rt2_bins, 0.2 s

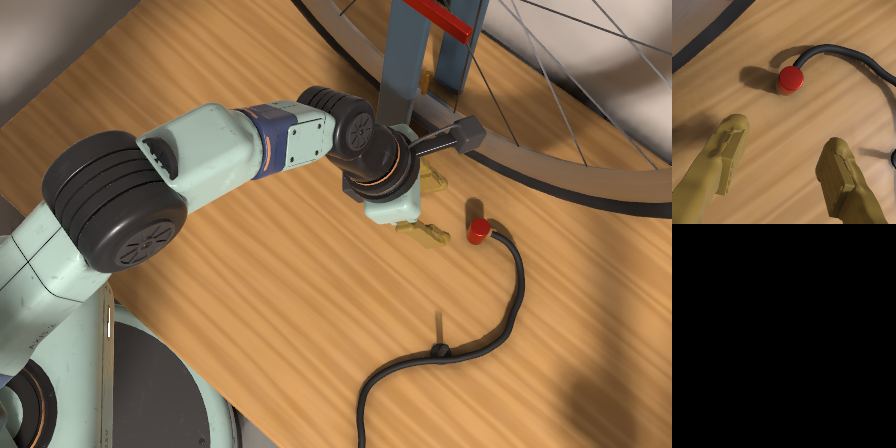R 473 192 541, 46 -4 -89, -8 -100 1, 46. Camera 352 -86 1320, 2 33 -94, 100 -8 0

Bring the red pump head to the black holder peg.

0 146 125 117 128 114 127 138
